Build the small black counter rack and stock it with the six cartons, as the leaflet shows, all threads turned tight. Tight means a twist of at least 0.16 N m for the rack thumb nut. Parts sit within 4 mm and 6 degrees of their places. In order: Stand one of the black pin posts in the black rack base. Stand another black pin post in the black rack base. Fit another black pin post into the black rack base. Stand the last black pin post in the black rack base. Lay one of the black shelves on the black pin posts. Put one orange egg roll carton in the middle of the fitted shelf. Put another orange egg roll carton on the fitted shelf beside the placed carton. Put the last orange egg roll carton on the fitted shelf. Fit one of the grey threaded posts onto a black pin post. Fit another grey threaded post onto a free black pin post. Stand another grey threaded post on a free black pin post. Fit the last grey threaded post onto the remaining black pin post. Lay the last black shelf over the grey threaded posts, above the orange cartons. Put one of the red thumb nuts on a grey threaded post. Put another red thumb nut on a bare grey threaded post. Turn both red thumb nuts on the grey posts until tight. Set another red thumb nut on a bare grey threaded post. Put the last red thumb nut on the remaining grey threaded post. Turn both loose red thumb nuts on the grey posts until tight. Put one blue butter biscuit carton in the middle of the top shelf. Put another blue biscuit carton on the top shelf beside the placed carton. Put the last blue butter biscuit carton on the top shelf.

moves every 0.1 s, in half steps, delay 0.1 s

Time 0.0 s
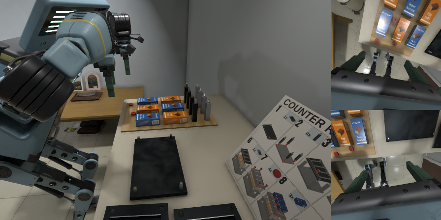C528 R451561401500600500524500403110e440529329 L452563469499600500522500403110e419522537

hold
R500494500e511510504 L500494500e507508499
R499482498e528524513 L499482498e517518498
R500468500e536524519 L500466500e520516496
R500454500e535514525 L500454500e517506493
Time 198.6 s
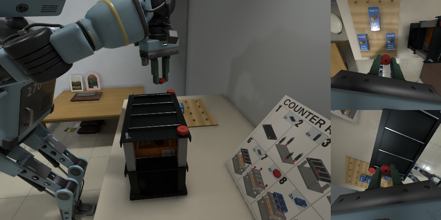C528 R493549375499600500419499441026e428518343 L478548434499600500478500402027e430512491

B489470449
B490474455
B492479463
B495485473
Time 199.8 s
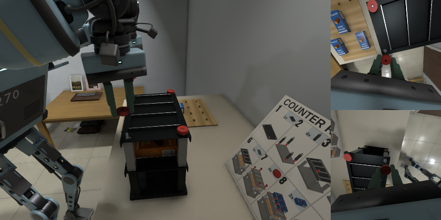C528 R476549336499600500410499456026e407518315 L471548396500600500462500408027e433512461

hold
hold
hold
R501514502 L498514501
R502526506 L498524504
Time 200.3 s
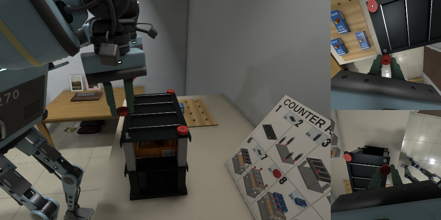C528 R476549336499600500410499456026e406518315 L471549396500600500462500408027e434513461

R504522505 L500518503
L500506500
hold
hold
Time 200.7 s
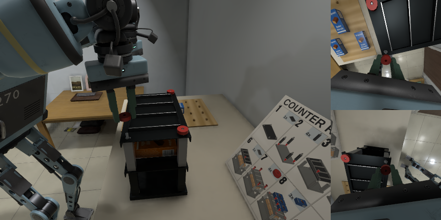C528 R477552337499600500410499456026e407520315 L470552397500600500462500408027e434514462

hold
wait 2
R498498501
hold
R500500500
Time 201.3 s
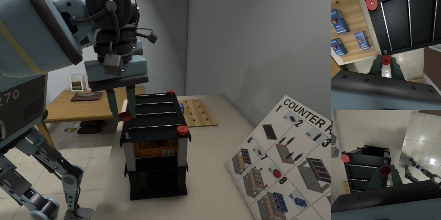C528 R476552337499600500410499456026e407520315 L470552397500600500462500407027e434514462

hold
R500502500499498498500 L500502500500498500500
R500510500499490498500 L500510500500492500500
R500520500500484500500 L500518500500484500500
R500526500500482500500 L500522500500480500500
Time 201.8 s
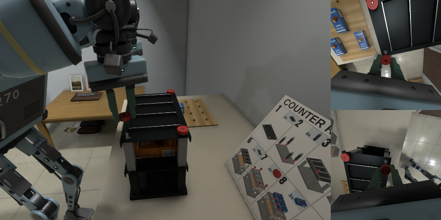C528 R476554337499600499413499451026e407521314 L470553396500600500466500406027e435515463

R500526500500480500500 L498522501500480500500
R500526497500474500500 L498526501500474500500
R500524500500470500500 L500526500500470500500
R500520500500490500500 L500520500500490500500
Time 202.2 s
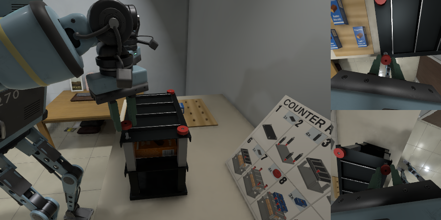C528 R476559337499600499423499436026e406525312 L470559397500600500484500401027e435518464

R500512500500516500500 L500510500500516500500
R500506500500528500500 L500508500500530500500
R500506500500538500500 L500508500500540500500e500500503
R500506500501566502500e499496498 L500506500500566500500
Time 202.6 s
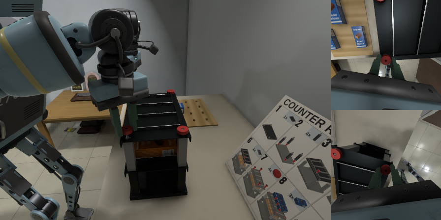C528 R476562337499600500416499446026e406526312 L470561397500600500472500404027e436519464

R500504500501586502500 L500500500501584502500
R501500502500560500500 L500498500501558502500
R500500500 L500500500500520500500
hold
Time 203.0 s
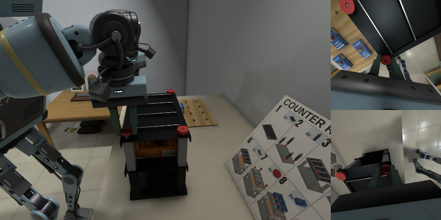C528 R476563337499600500401499489026e406526312 L470562397499600501433500426027e436520464

R500498500500500500500
R500500500 L500502500500500500500
R500508500 L500508500
R500514500500506500500 L500512500500506500500
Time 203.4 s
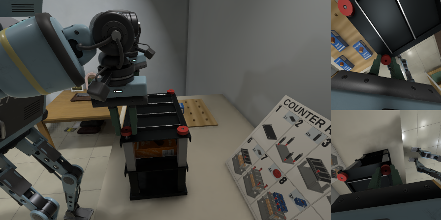C528 R476563337499600500401499489026e406526311 L470562397499600500432500426027e436520464

R502510499500536500500 L502510499500540500500
R502504499500568500500 L500504500500576500500
R501504502500582500500 L500502500500592500500e502502499
R501504502500584500500 L503502500500596500500
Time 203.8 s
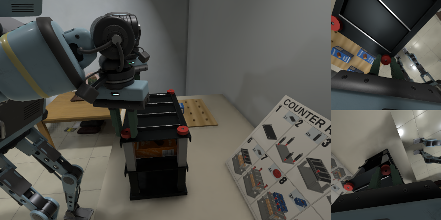C528 R476564337499600500405499531026e406527311 L470563397500600500406500466027e436521464

R502504499500586500500e499498498 L503502500500596500500
R502504499500580500500 L502502499500588500500
R502504499500550500500 L502502499500556500500
hold
